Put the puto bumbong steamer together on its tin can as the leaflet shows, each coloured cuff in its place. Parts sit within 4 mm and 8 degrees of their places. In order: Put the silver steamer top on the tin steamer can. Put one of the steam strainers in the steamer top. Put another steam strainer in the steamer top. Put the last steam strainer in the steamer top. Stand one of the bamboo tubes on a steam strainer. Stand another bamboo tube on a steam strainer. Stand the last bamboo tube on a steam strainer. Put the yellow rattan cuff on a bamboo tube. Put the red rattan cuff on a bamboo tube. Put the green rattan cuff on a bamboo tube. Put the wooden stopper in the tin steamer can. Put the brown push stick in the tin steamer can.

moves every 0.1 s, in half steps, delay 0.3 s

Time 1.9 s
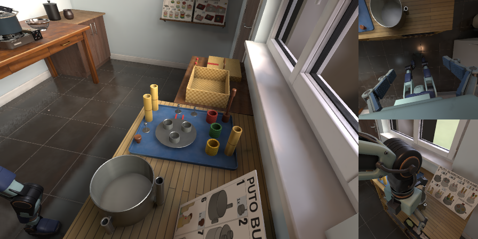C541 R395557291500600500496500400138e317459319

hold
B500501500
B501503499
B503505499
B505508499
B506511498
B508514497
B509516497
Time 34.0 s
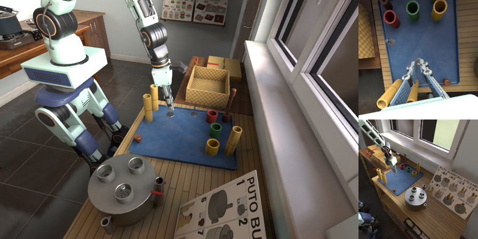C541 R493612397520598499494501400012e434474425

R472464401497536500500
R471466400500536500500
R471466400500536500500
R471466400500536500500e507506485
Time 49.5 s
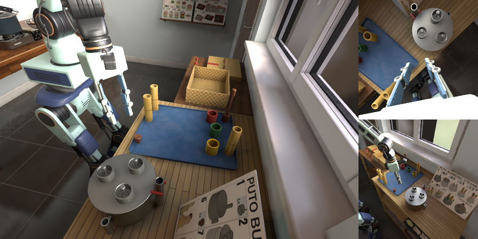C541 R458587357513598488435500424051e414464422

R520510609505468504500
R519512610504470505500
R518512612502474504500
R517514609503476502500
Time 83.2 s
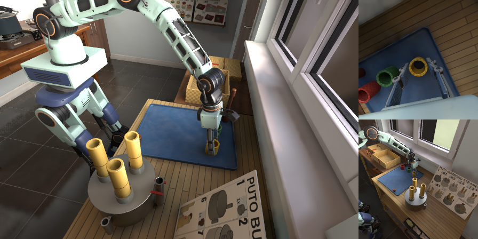C541 R540636367520598493464500407050e465518412

R500476500
R500454500
R500442500
R500444500
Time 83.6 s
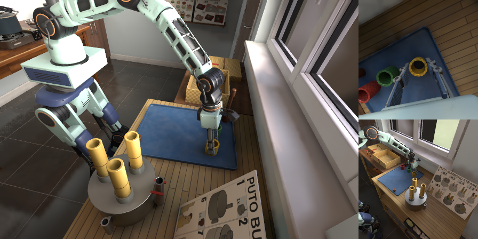C541 R540635367520598493464500407049e465518412

R500466500
hold
hold
hold
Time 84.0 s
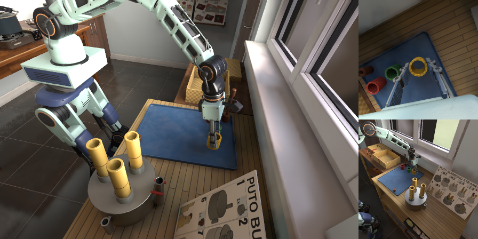C541 R540624367520598493464501407049e463511413

hold
R488476489500502500500
R474450478500506500500
R458432463500510500500
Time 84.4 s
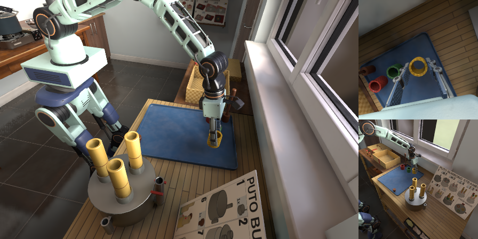C541 R540623367520598493464500407049e463511414

R444430452499512502500
R437428444500516503500
R434428442502518501500
R433432439502522501500
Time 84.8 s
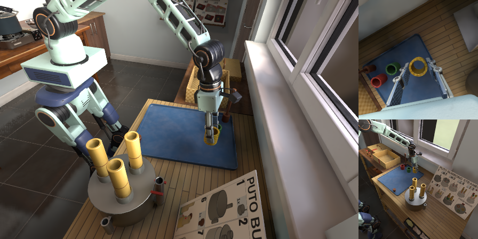C541 R533612361520598491459500409049e459503413

R433434439502524501500
R432436438500526503500
R431436439499526502500
R432436438499528502500
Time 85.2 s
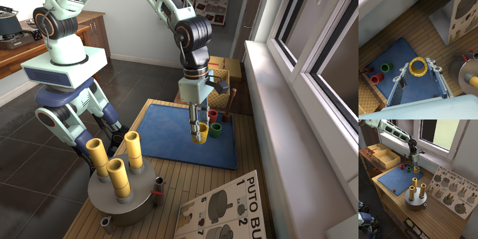C541 R518597348518598489446501416049e450492411

R432436438502528501500
R433438436502526501500
R430440437500526500500e479486491
R430440437499526502500
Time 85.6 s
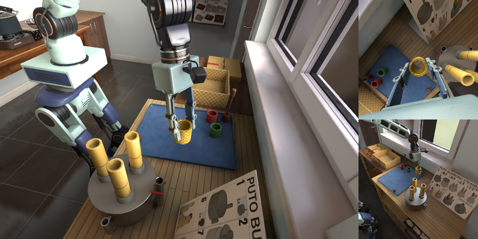C541 R503583336515598486430501428049e442485410

R432442438499526502500
R430444437500524500500
R426446436500522500500
R429454438502518501500
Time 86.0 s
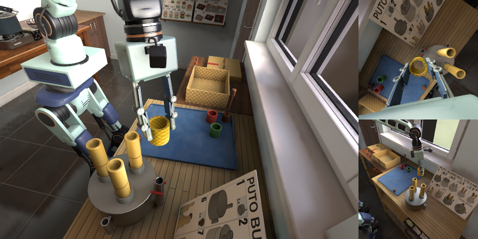C541 R488569322512598484417501444049e437481407

R437468444502514501500
R456496462500510500500
R477520480
R493532492
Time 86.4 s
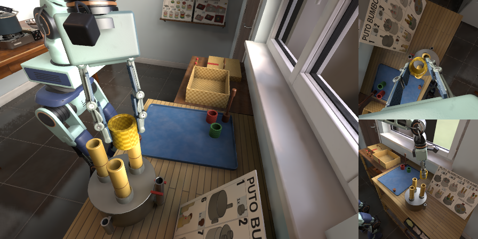C541 R473559309509598483410501457049e432480401

R500534497499500502500
R500522500
R502510501
hold
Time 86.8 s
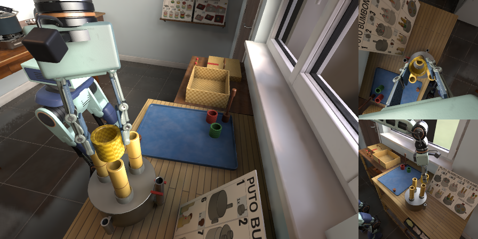C541 R468563304509598482408501460049e431481398

hold
hold
R497514500
R497528500
R498536499
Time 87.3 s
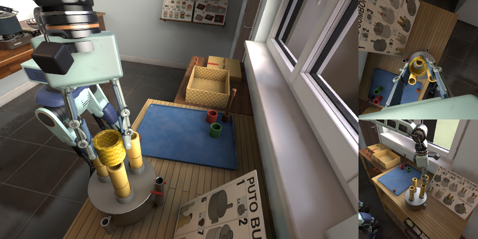C541 R468565304508598482408500460049e431482398

R500532500
R500526500
R500522500
R500534500
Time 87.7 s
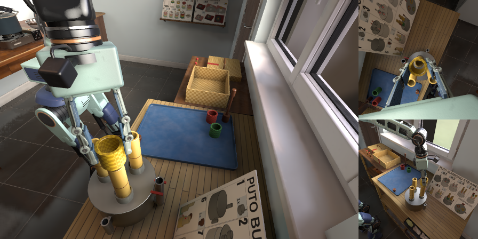C541 R468570305508598482408500460049e432483397

R502548501
R502558501
R500562500
R498564499
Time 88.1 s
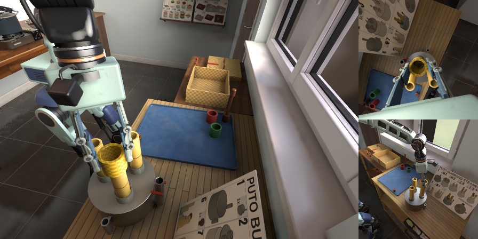C541 R468576304508598482408500460049e433484396

R500564500
R500558500498500499500
R500550500
R500538500
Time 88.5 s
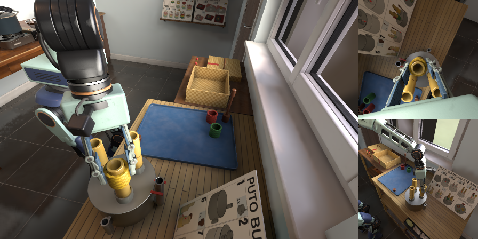C541 R468589304508598482408500460049e435488394

R500524500
R500510500
hold
hold
